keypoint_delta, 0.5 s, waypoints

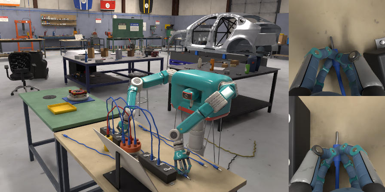R -162 780 1720, -32 85 42, 92 38 -6, 6, tips 0 -3 118, 7 0 121, 0 16 122, -15 0 121. L 237 780 1189, 21 85 -48, -40 -38 -84, 5, tips 0 -1 118, 7 0 117, 0 -19 122, -13 0 120. Base. Camera 803, 1 28 96, 100 -2 0

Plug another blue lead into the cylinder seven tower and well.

R538455527507504498497500499t500511493i476500481m500472482r526500484 L540454533504504507500500500t500484486i475499479m501537471r527498479 B500500500
